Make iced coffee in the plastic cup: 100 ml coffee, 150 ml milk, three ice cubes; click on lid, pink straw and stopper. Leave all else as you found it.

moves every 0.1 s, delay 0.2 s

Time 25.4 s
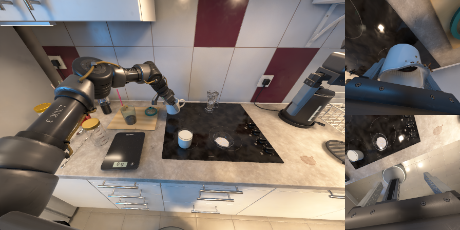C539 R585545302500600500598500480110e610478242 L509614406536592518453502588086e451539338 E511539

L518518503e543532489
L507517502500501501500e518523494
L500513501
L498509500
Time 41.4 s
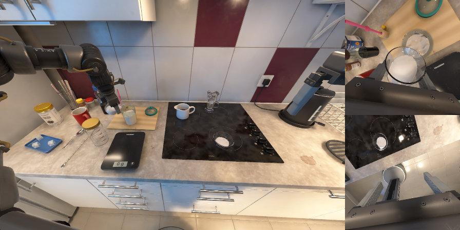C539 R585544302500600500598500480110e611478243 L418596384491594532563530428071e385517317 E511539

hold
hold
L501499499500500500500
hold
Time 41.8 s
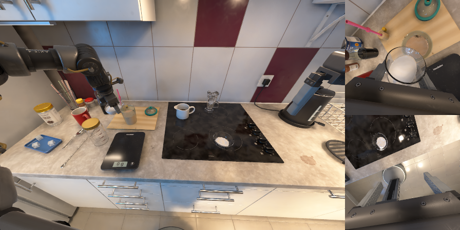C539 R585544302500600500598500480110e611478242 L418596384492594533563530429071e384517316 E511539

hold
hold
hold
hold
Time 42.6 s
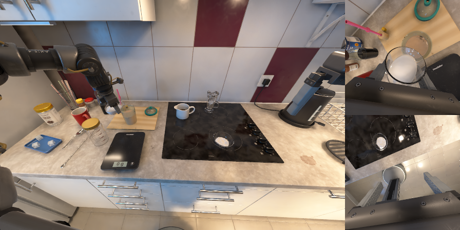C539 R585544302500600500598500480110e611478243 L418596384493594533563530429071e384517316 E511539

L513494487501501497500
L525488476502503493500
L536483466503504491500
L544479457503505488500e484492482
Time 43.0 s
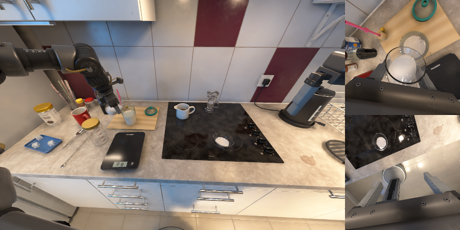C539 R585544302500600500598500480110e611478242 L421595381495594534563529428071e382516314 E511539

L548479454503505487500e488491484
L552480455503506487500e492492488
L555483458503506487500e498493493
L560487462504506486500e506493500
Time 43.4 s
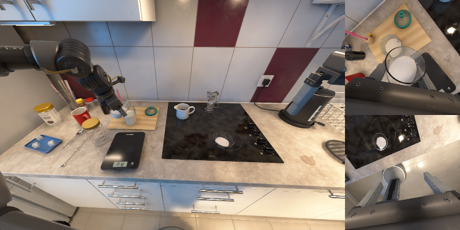C539 R585545302500600500598500480110e611478243 L437588365512592538563522426071e377514308 E511539

L563490467504506486500e514492507
L566494470503506486500e521492513
L569496473503506487500e530493519
L569498475503506487500e536495522
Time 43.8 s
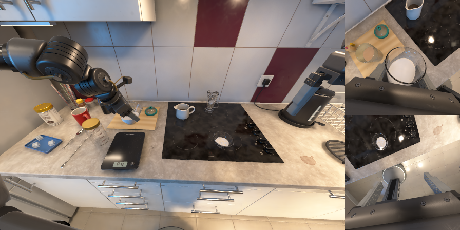C539 R585545302500600500598500480110e611478243 L460584351531586541560516422071e382511310 E511539

L569500477504506486500e540497525
L568509481504507485500e541508529
L564519489504507485500e540525534
L557533500504507485500e530549538
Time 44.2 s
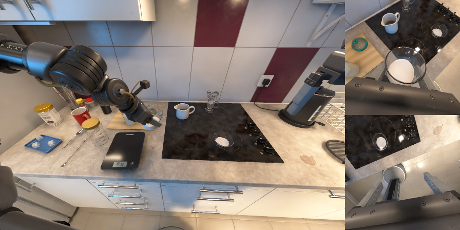C539 R585545302500600500598500480110e611478243 L486583342548577542556509418071e397510320 E511539

L550542509504506485500e518571538
L543550515504506485500e507588532
L536550517504505486500e498592521
L528546515503504489500e496583511
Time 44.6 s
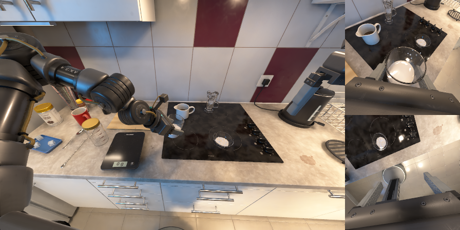C539 R585545302500600500598500480110e610478243 L509599342567563540549502413071e406533333 E511539

L519540511503502492500e497567503
L511532506
L504524502501501498500
L501516500
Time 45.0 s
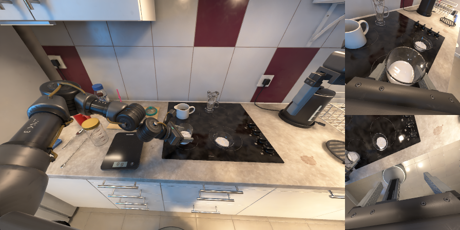C539 R585544302500600500598500480110e611478242 L518615347575553539546500411071e405559336 E511539

L499511500
hold
hold
hold
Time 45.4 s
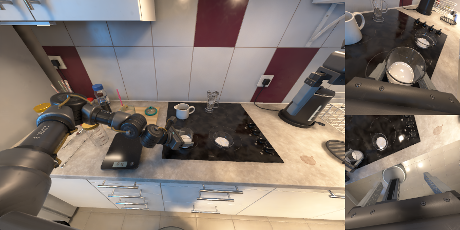C539 R585544302500600500598500480110e611478243 L518620347576553538545500411071e405564336 E511539

L500500500500500500521
hold
hold
hold
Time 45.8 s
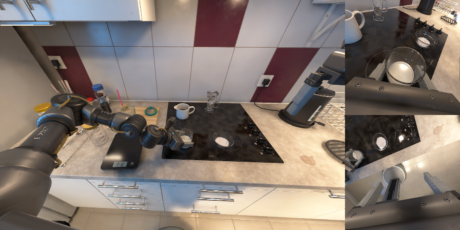C539 R585544302500600500598500480110e611478243 L518620347576553538545500411072e405564336 E511539

hold
hold
L499499499
L495496497
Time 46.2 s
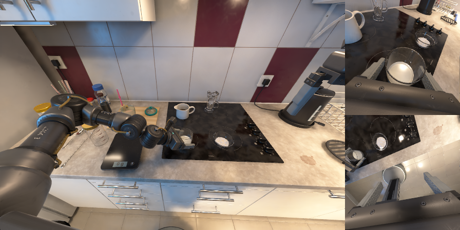C539 R585544302500600500598500480110e611478243 L518620347576553538545500411092e405564336 E511539

L488491493
L477484488
L469479484
L468477483
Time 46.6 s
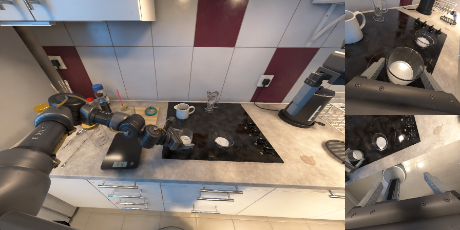C539 R585544302500600500598500480110e610478243 L515617345576553538545500411092e400562334 E511539

L471480485
L480486489500499500500
L487491493
hold
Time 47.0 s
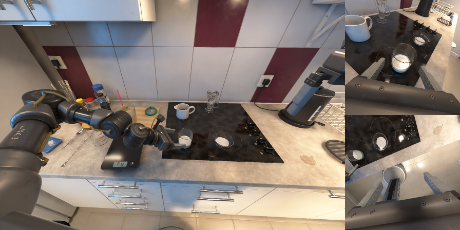C539 R585544302500600500598500480110e611478243 L504609340576553539546500411092e389556330 E511539

hold
L500500500
hold
hold
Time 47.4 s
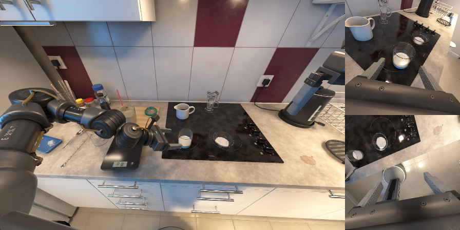C539 R585544302500600500598500480110e611478243 L501608338575553539546500411092e388555329 E511539

hold
hold
L499500501
hold
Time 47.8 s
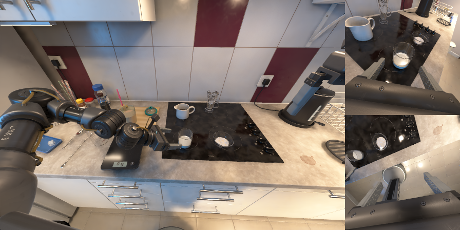C539 R585544302500600500598500480110e611478243 L501608338575553539546500411092e388555329 E511539

hold
hold
L491501498500501501460e491497495
L480501497499501502460e481494488
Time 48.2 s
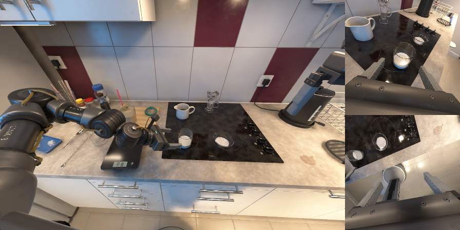C539 R585544302500600500598500480110e611478243 L501608339575553539546500411092e388555328 E511539

L461501495499501503460e462495475
L445502494498501503461e447496461
L433502492498501504500
L429502491498501505500
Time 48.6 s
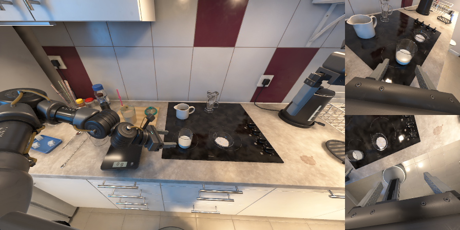C539 R585545302500600500598500480110e610478243 L491608337574555538545500411056e375553320 E511539

L429502490498501505500
L429502491498501505500
L429503492498501505500
L429503492497502506500
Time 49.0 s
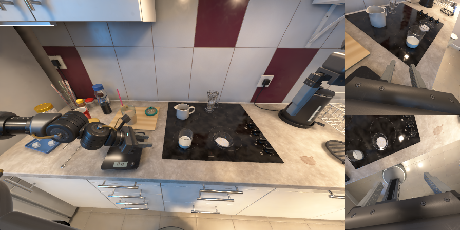C539 R585545302500600500598500480110e611478243 L464609334571561535544501410038e352554293 E511539

L429503492497502506500
L429502492497501506500
L429503492498501505500e489515443
L429502493498501505500e493515453
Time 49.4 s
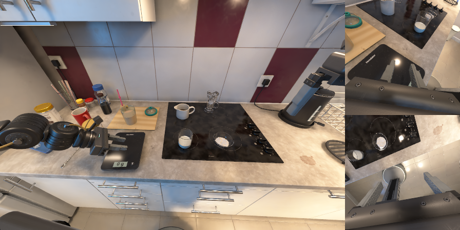C539 R585545302500600500598500480110e611478243 L434611331567567532542501409038e342558266 E511539

L429502494498501505500e496511463
L428502495497501506500e499507473
L427503500497501506500
L429502505497502506500
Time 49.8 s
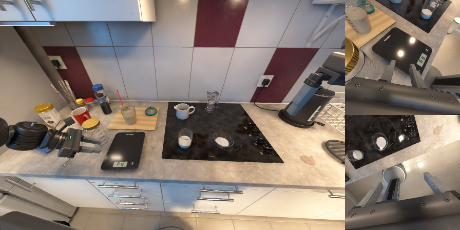C539 R585545302500600500598500480110e611478243 L410611328564571529541501409038e340563249 E511539

L428502512497502506500
L430502517497501506500
L430502521497501506500e502479532
L434502521498501506500e504482538
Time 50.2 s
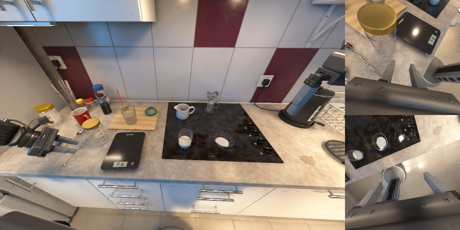C539 R585545302500600500598500480110e611478243 L382612330559576525539500408038e340560252 E511539

L454502516498501505500e504489533
L475501510e504495521
L490501505
L493500503
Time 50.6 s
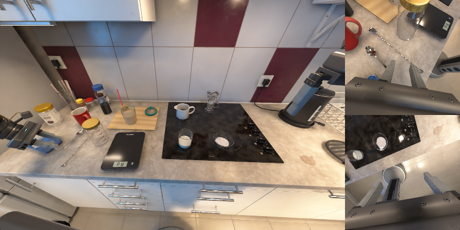C539 R585545302500600500598500480110e611478243 L361612337555580523538500407038e341555262 E511539

L493499503500501501500
L492500503e502496507
L492501503499500501500e502495506
L492501503e502494505
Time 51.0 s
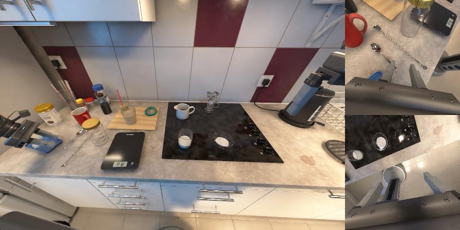C539 R585545302500600500598500480110e611478243 L357612338554581522537501407038e342554266 E511539

Re500501500 L493500502500500501500e502495506
Re500501500 L493500502e502494506
Re500502500 L492501502500500501500e502494506
L491500502e503494506
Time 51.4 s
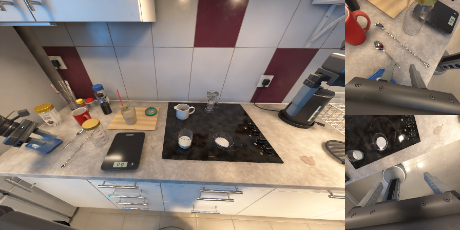C539 R585545302500600500598500480110e611478243 L354613339554582522537501407038e342552268 E511539

L491500502499500501500e503492508
L492500502e503492508
L492501502
L492501503
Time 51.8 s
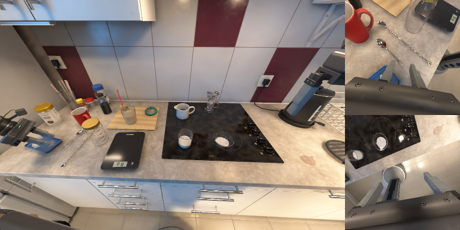C539 R585544302500600500598500480110e611478243 L351613340553582521537500407038e343549271 E511539

L492500503500500501500
L486500505
L477500507499500502500
L470501509499501503500e515471528
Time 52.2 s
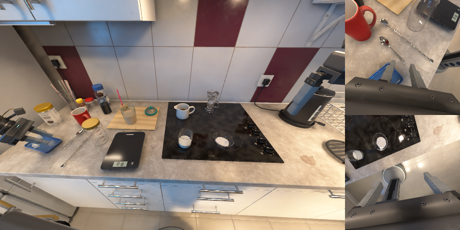C539 R585544302500600500598500480110e611478243 L348613341552583521537500407038e345543273 E511539

L472501509e514481526
L475501507499501502500e511490522
L482501504
L490501502
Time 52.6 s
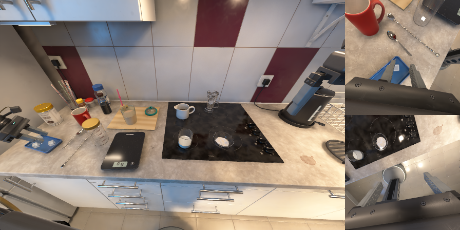C539 R585544302500600500598500480110e611478243 L338613344551584520536500407038e350535284 E511539

L496500500
hold
hold
Le499497497
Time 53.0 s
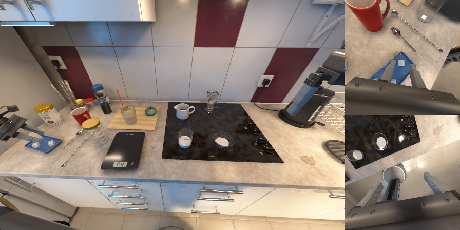C539 R585544302500600500598500480110e611478243 L334613345550585519536500407038e351535286 E511539

hold
L500500500
hold
L501501500
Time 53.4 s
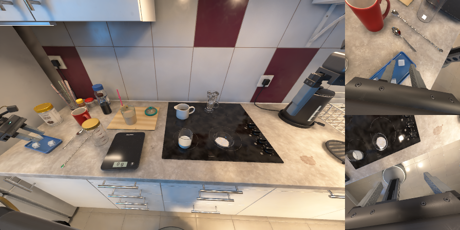C539 R585545302500600500598500480110e611478243 L334613345550585519536500407038e351535285 E511539

L502505501501498498500
L503510501502495496500
L505518502503492493500
L506523503504491492500
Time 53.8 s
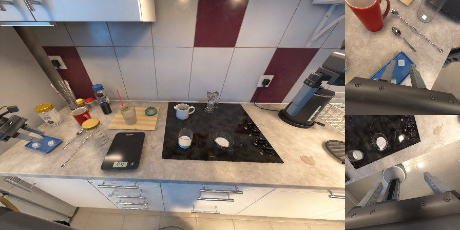C539 R585545302500600500598500480110e611478243 L334615345551583521538500408038e350537284 E511539

L506523503504492493500
L506519503503495495500
L506513503
L505510502
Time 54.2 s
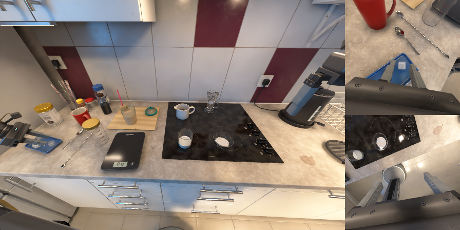C539 R585545302500600500598500480110e611478243 L337623346556578530547500412038e346545279 E511539

hold
hold
hold
hold
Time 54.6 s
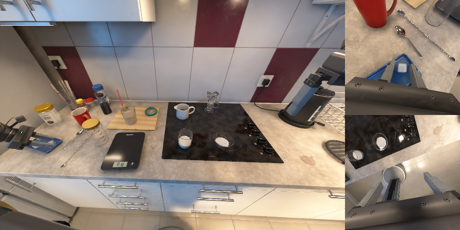C539 R585545302500600500598500480110e611478243 L338626347556577531548500412038e346547278 E511539

L500500500500499500478
hold
hold
hold
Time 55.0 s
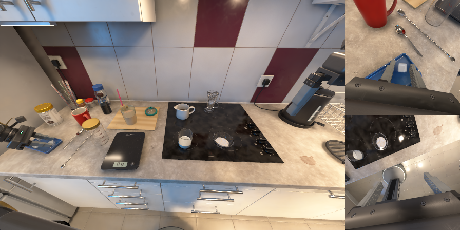C539 R585545302500600500598500480110e611478243 L338626347556577531548500412038e346547278 E511539

hold
hold
L500500500500500500493
L500494500500500500504
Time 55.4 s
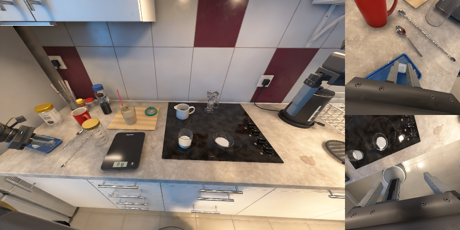C539 R585545302500600500598500480110e611478243 L338626347556577531548500412021e346547278 E511539

L500485500
L504472502
L509461504
L520453508499500501500
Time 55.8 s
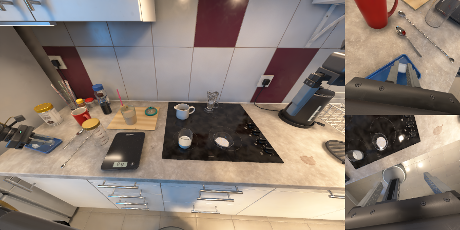C539 R585545302500600500598500480110e611478243 L338621347556577531549500413021e346545277 E511539

L532450513498500503500
L542450518497500504500
L546452521497501504500e507475501
L549458523498501503500
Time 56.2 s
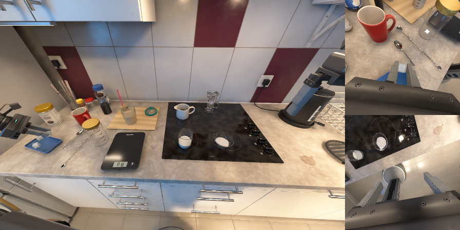C539 R585545302500600500598500480110e611478243 L347605351554579531549500413021e347535275 E511539

L554467525498500503500
L557478527498500503500
L561488528498500503500
L562496529498500503500
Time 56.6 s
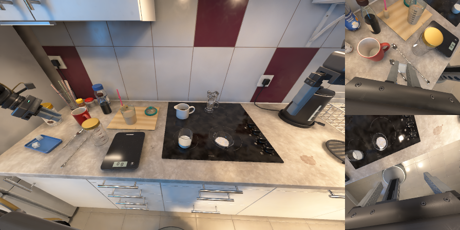C539 R585544302500600500598500480110e611478243 L369589361549583527548500413021e351526279 E511539

L563500529498500503500
L563501530499500503500
L563502530499500503500
L564504530499500503500
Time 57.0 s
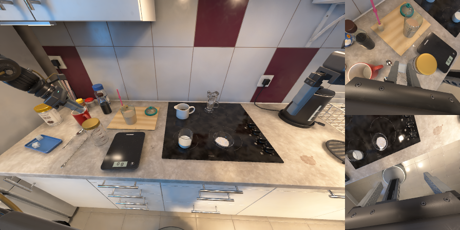C539 R585544302500600500598500480110e611478243 L393588372545586524548500412021e359519290 E511539

L563507529498500503500
L562511529498500503500e538496542
L559514528499500503500
L551518524499500502500
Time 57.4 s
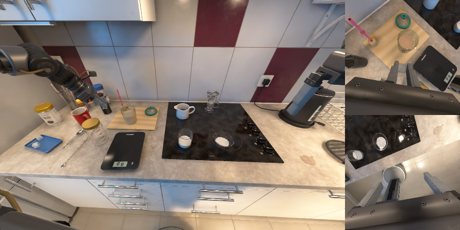C539 R585544302500600500598500480110e611478243 L414590382541588522548500412021e373515305 E511539

L538521519499500502500
L523520512
L511517507
L503512502
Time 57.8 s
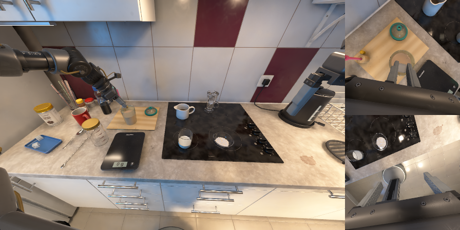C539 R585545302500600500598500480110e611478243 L432597390538590520548499412021e385517317 E511539

hold
hold
L500500500
hold
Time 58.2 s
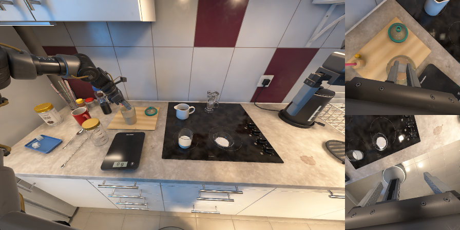C539 R585545302500600500598500480110e611478243 L434601391538590521548500412021e386518318 E511539

L500500500500500500513
L500500500
hold
hold
